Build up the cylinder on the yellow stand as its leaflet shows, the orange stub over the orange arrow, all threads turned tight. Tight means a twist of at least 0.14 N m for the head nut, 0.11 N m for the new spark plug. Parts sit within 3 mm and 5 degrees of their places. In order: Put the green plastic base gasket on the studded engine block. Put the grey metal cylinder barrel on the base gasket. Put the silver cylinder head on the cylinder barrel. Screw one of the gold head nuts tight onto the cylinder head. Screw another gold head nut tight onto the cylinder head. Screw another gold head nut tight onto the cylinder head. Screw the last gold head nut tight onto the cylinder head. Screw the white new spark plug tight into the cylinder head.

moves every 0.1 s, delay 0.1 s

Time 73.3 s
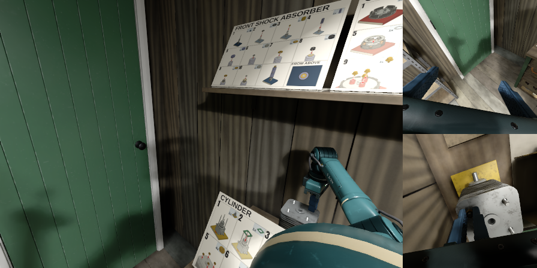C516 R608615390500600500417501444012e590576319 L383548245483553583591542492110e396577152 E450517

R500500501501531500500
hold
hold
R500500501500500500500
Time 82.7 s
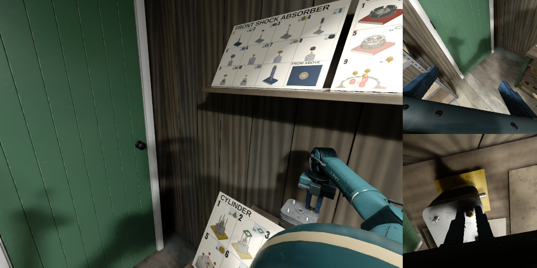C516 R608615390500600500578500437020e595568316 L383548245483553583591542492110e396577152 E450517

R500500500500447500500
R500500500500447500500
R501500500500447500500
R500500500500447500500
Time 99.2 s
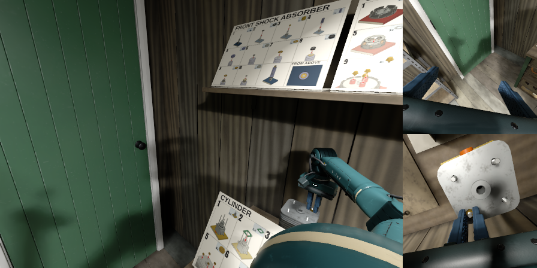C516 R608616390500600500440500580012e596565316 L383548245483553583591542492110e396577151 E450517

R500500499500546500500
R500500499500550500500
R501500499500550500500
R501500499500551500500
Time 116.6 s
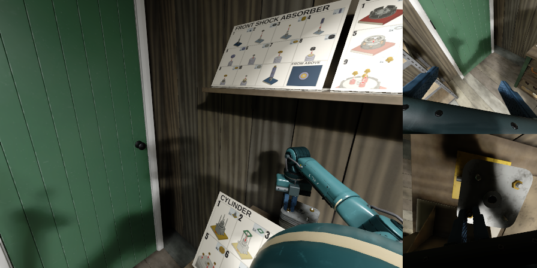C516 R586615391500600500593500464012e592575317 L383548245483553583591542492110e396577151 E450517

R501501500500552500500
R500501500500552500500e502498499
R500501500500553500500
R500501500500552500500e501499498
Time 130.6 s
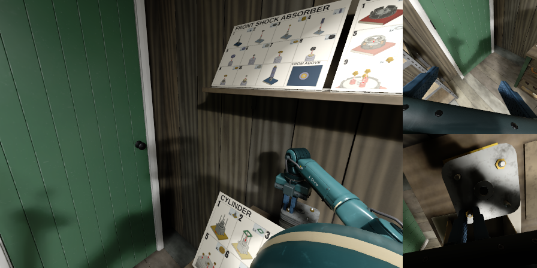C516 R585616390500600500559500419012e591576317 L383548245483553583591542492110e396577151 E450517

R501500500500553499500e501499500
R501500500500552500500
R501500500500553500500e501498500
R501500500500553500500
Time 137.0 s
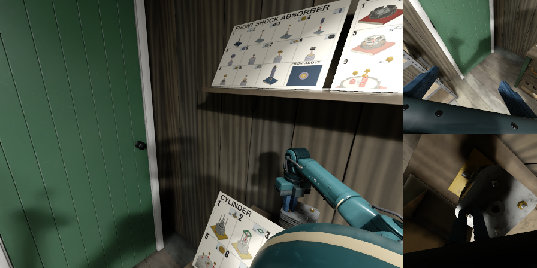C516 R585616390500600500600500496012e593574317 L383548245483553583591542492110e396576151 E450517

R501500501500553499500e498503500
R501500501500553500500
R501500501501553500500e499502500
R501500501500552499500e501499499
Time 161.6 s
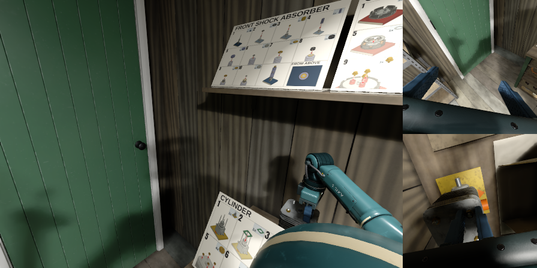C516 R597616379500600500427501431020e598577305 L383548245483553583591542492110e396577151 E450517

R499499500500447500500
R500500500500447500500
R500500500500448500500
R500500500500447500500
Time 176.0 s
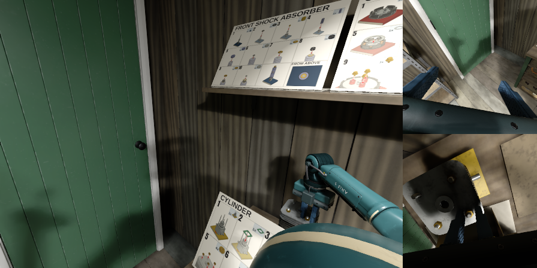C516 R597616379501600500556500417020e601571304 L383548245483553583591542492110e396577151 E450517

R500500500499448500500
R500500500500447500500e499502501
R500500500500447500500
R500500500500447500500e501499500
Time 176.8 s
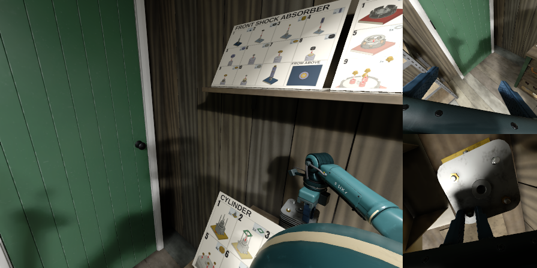C516 R597616379501600500581499559020e601571304 L383548245483553583591542492110e396576151 E450517

R500500500499448500500
R500500500500448500500
R500500500500447500500e499502500
R500500500500447500500
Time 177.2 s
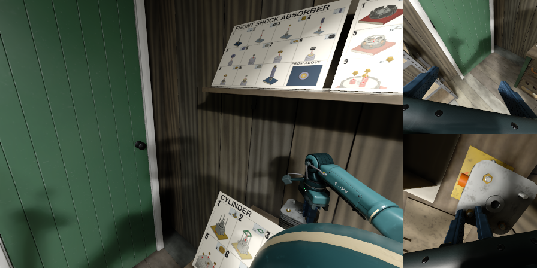C516 R597616379501600500514500599020e601570304 L383548245483553583591542492110e396576151 E450517

R500501500500446501500
R500500500499451500500e499502501
R500499500500470500500
R500500500500489500500
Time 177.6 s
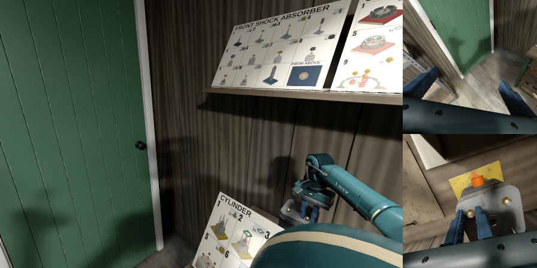C516 R597616379501600500432500573020e601571304 L383548245483553583591542492110e396577151 E450517

R500500500
R500500500500500500480
R500500500500501500500
hold
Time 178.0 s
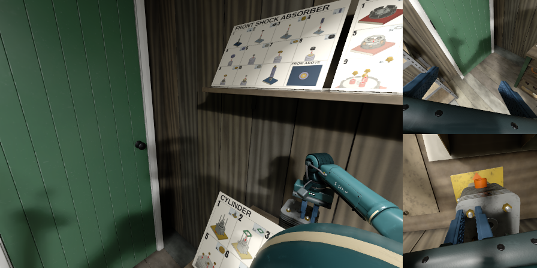C516 R597616379501600500425500566020e600571304 L383548245483553583591542492110e396576151 E450517

hold
R500500500500504500500
R500500500500522500500e497507501
R500500500500542500500
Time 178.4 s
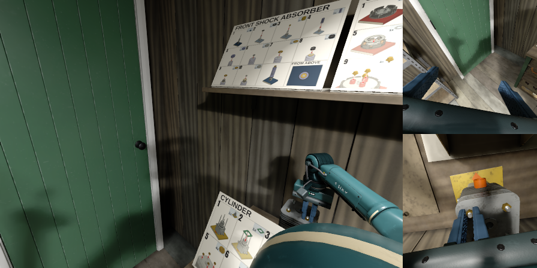C516 R597616379500600501427500568012e600572304 L383548245483553583591542492110e396576151 E450517

R501500500500551500500
R501500500500553500500
R501500499500553500500
R501500499500552500500
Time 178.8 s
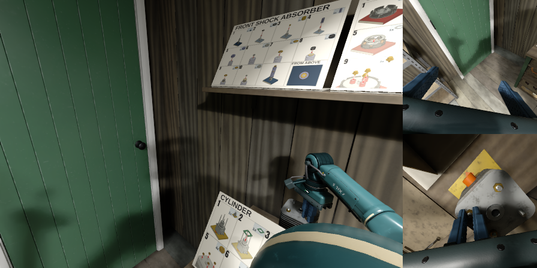C516 R597616379500600500489500599012e599575305 L383548245483553583591542492110e396576151 E450517

R501500499500553500500e497504501
R501500499500553500500
R501500499500553500500e501499500
R501500499500553500500
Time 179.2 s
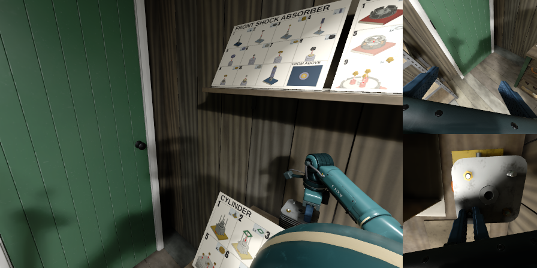C516 R597616379500600500556500583012e597578306 L383548245483553583591542492110e396577151 E450517

R500500499500553500500e501499500
R500500499500553500500
R500500499500552500500e499501500
R500500499499553500500e501498499
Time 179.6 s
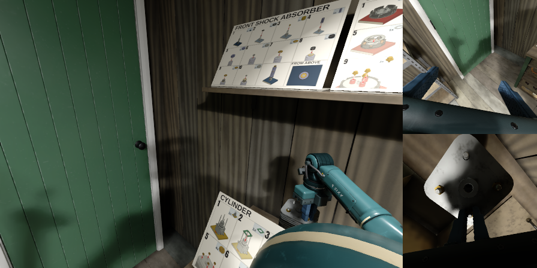C516 R597616379500600501600500507012e597578306 L383548245483553583591542492110e396576151 E450517

R500500499500553500500
R500500499500553500500e501499499
R500500499500553500500
R500500499500552500500e500500500
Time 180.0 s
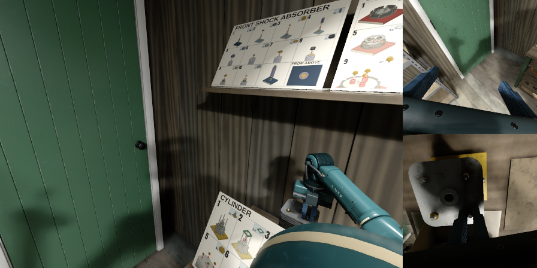C516 R597616379500600501574500432012e597578305 L383548245483553583591542492110e396576151 E450517

R500500499500552500500e501499500
R500500499500552500500e502497500
R500500499500553501500e501499500
R500500499500553501500
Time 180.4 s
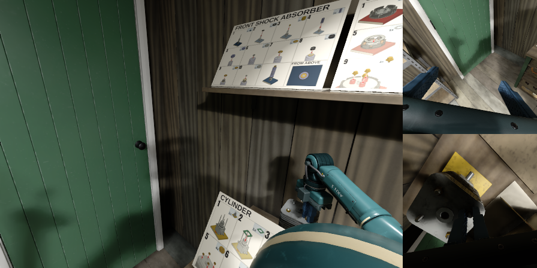C516 R597616379501600501503500400012e597578305 L383548245483553583591542492110e396576151 E450517

R499500499500553500500e500500500
R500500500500553500500
R500500500500553500500
R500500500500549500500
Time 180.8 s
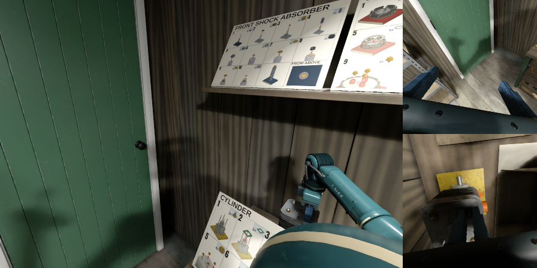C516 R597616379500600501430501429012e597579306 L383548245483553583591542492110e396576151 E450517

R500500500500530500500
R500500500500510500500
hold
hold
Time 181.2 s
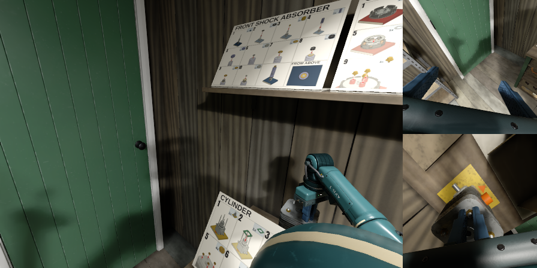C516 R597616379500600500405500469012e595581306 L383548245483553583591542492110e396576151 E450517

R500500500500500500510
R500500500500500500508
hold
hold
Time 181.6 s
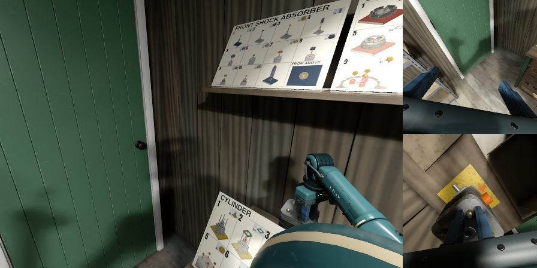C516 R597616379500600500405500469020e595581306 L383548245483553583591542492110e396576151 E450517

R500500500500488500500
R500500500500466500500
R500500500500452500500
R500500500500447500500
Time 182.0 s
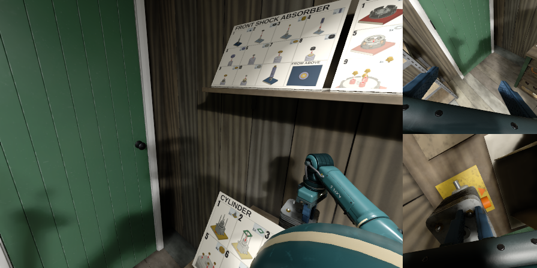C516 R597616379500600500421500439020e596580306 L383548245483553583591542492110e396576151 E450517

R500500500500447500500
R500499500500447500500
R500499500500447500500
R500500500500447500500
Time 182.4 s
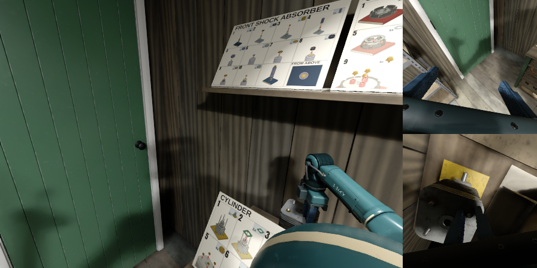C516 R597616379500600500489500401020e599575305 L383548245483553583591542492110e396576151 E450517

R500501500500447500500
R500500500500448500500
R500500500500448500500e501498500
R500500500500447500500
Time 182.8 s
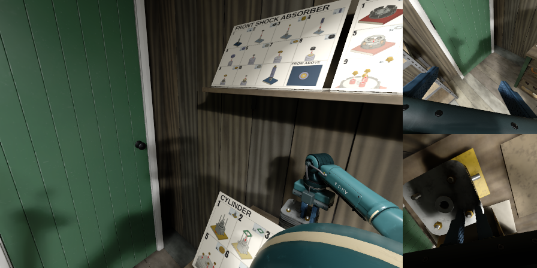C516 R597616379500600500556500417020e601571304 L383548245483553583591542492110e396576151 E450517

R500500500499447500500e500499500
R500500500500447500500e498504501
R500500500500447500500
R500500500500448500500
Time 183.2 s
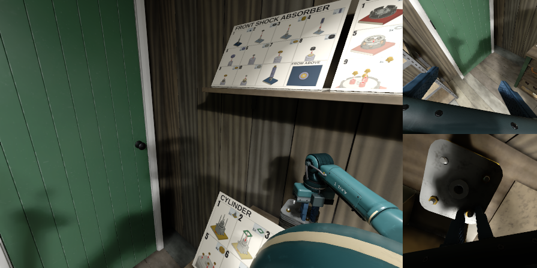C516 R597616379500600500599500483020e600572304 L383548245483553583591542492110e396576151 E450517

R500500500500448500500e500500501
R500500500500447500500e498505501
R500500500499447500500
R500500500499448500500e500499500
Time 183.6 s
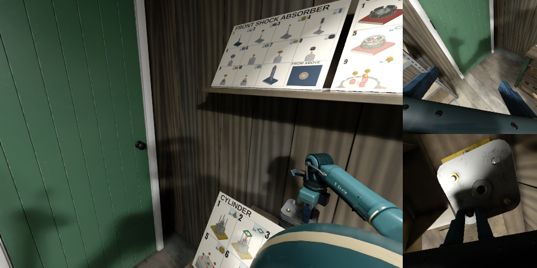C516 R597616379501600500574499567020e600572304 L383548245483553583591542492110e396576151 E450517

R500500500500447500500e499503500
R500500500500447501500
R500500500500448500500e500501500
R500500500500447500500
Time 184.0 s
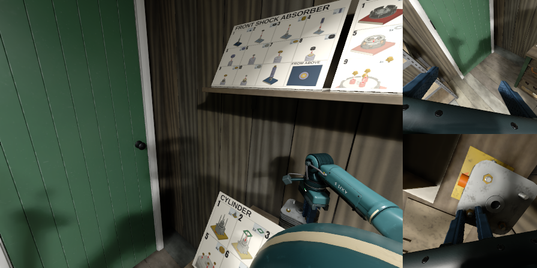C516 R597616379500600500504500600020e601571304 L383548245483553583591542492110e396576151 E450517

R500500500500447500500e501498500
R500500500500447500500e499502501
R500500500500460500500
R500500500500480500500e498504501
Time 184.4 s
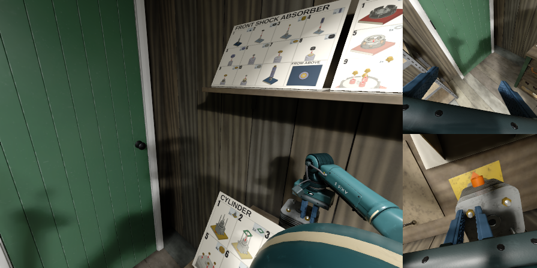C516 R597616379500600501432500573020e601571304 L383548245483553583591542492110e396576151 E450517

hold
hold
R500501499499501500480
hold
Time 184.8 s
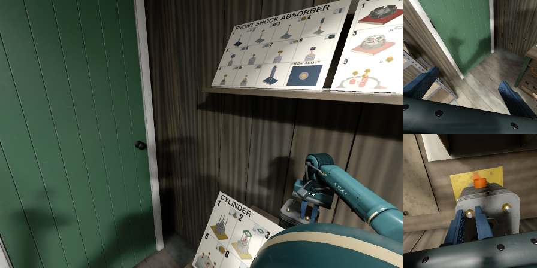C516 R597616379500600501425500566020e600572304 L383548245483553583591542492110e396576151 E450517

R500500500500500500500
hold
hold
hold
R501500500500512500500
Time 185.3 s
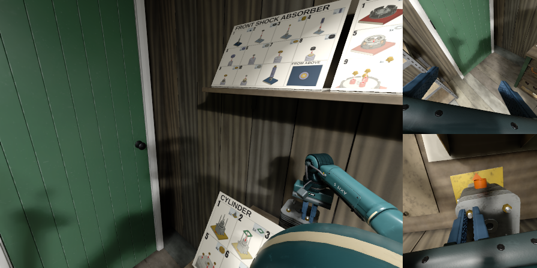C516 R597616379500600500425500566012e600572304 L383548245483553583591542492110e396576151 E450517

R501500500500532500500
R501500500500546500500
R501500500500550500500
R501500500500551499500
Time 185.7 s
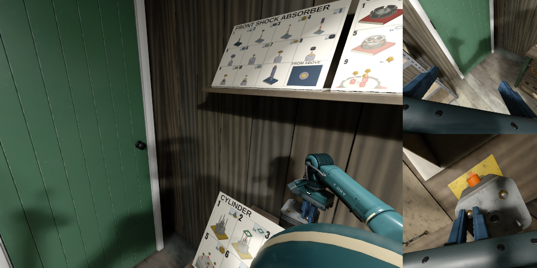C516 R597616379500600500467500594012e599574305 L383548245483553583591542492110e396576151 E450517

R501499500500551499500
R501499499500551500500
R501499499500551500500e498504500
R501499499500551499500
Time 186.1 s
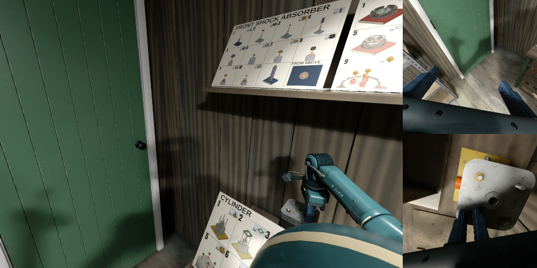C516 R597616379500600500533500594012e598577305 L383548245483553583591542492110e396576151 E450517

R501499499500551499500e499502500
R501500499500551500500e501499499
R501500499500551500500
R501500498500551500500e500501499
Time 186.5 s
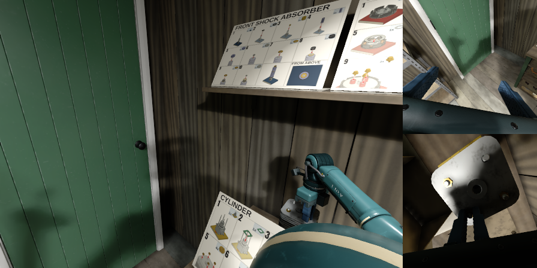C516 R597616379500600500593500536012e597578306 L383548245483553583591542492110e396576151 E450517

R500499498500551500500
R500499498500551500500e502498498
R500499498499551500500
R500499498499551500500e500500500
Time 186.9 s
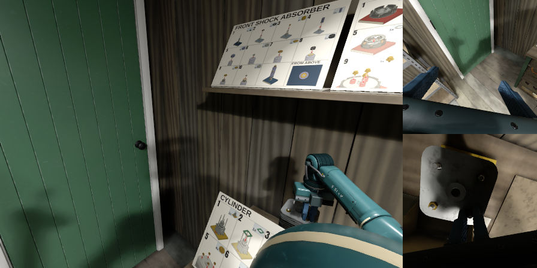C516 R597616379500600501592500461012e597578305 L383548245483553583591542492110e396576151 E450517

R500500498500551500500e501498500
R500500499500551500500
R499500499500551500500e501499500
R499500499500539500500
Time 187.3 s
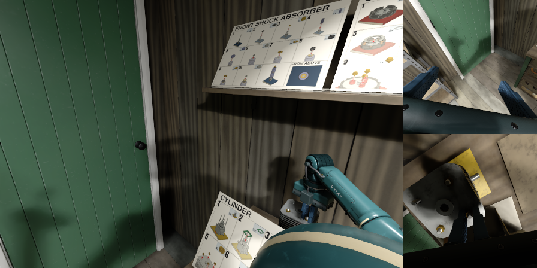C516 R597617379501600501539500408012e597579306 L383548245483553583591542492110e396576151 E450517

R499499499500519500500
hold
hold
R499499499500523501500e499501500
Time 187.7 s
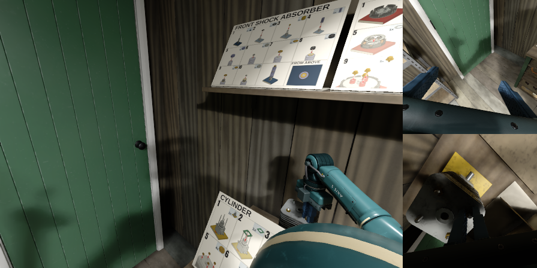C516 R597616379501600501513501401012e597578305 L383548245483553583591542492110e396576151 E450517

R499500499500542501500e501498500
R499500499500530500500
R499499499500511500500
hold
